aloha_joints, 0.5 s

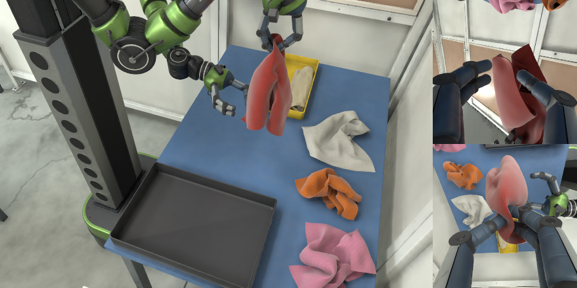R joints -26 23 114 -15 -98 -164, 554 -27 437, 1 0 -100, -100 -4 -1, 0, tips 0 -5 142, 12 8 145, -12 7 144. L joints -46 -16 90 -96 -49 11, 476 -36 235, 79 -60 -14, 61 80 0, 35, tips 0 25 144, 12 -26 146, -12 -27 146. Torso joints 825. Base. Camera 678 -722 892, -24 61 -75, 93 37 0
[-0.799, -0.282, 1.575, -1.676, -0.850, 0.192, 0.28, 0.000, 0.025, 0.144, 0.012, -0.026, 0.146, -0.012, -0.027, 0.146, -0.446, 0.400, 1.987, -0.261, -1.717, -2.867, 0.00, 0.000, -0.005, 0.142, 0.012, 0.008, 0.145, -0.012, 0.007, 0.144, 0.825, 0.000, 0.000, 0.000]

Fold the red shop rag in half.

[-0.789, -0.203, 1.496, -1.680, -0.840, 0.192, 0.34, 0.000, 0.030, 0.146, 0.012, -0.029, 0.146, -0.012, -0.030, 0.147, -0.446, 0.400, 1.989, -0.261, -1.718, -2.867, 0.00, 0.000, 0.008, 0.135, 0.012, -0.005, 0.140, -0.012, -0.005, 0.139, 0.825, 0.000, 0.000, 0.000]
